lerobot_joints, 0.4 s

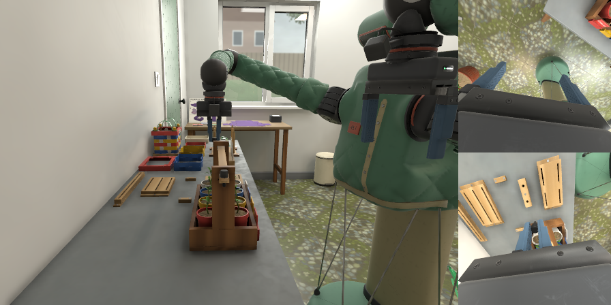R joints 121 46 -112 122 -72 80 -4, 626 -149 187, 0 -1 -100, -97 26 0, 14. L joints 110 82 -83 135 -68 107 -123, 472 399 270, 0 0 -100, 0 -100 0, 110. Torso joints 530. Base. Camera 850 718 351, -29 -93 -23, -95 30 1
{"right_j1.pos": 120.8, "right_j2.pos": 45.6, "right_j3.pos": -111.7, "right_j4.pos": 122.3, "right_j5.pos": -71.9, "right_j6.pos": 80.1, "right_j7.pos": -4.0, "right_grip.pos": 13, "left_j1.pos": 110.2, "left_j2.pos": 81.9, "left_j3.pos": -82.6, "left_j4.pos": 134.9, "left_j5.pos": -68.2, "left_j6.pos": 106.9, "left_j7.pos": -123.5, "left_grip.pos": 100, "t1.pos": 530.0, "forward.pos": 0.0, "left.pos": 0.0, "turn_left.pos": 0.0}

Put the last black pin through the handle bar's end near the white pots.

{"right_j1.pos": 122.6, "right_j2.pos": 39.1, "right_j3.pos": -108.5, "right_j4.pos": 119.5, "right_j5.pos": -67.1, "right_j6.pos": 80.9, "right_j7.pos": -0.6, "right_grip.pos": 0, "left_j1.pos": 110.2, "left_j2.pos": 81.8, "left_j3.pos": -82.6, "left_j4.pos": 134.9, "left_j5.pos": -68.2, "left_j6.pos": 106.9, "left_j7.pos": -123.4, "left_grip.pos": 100, "t1.pos": 529.9, "forward.pos": 0.0, "left.pos": -0.1, "turn_left.pos": 0.0}
